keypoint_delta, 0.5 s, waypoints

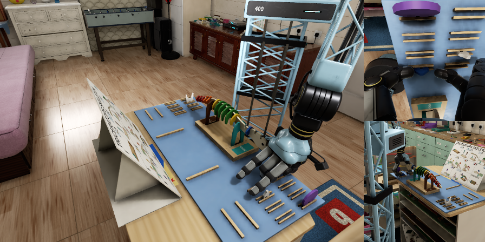R 300 539 485, -11 99 4, -91 -8 -40, 44, tips 0 -35 158, 30 121 160, 0 32 160, -30 125 157. Base. Camera 1348, 0 56 83, 100 1 0

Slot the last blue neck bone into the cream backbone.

R500500500489499495511501505t500507500i500504496m500495500r500500500 B500500500
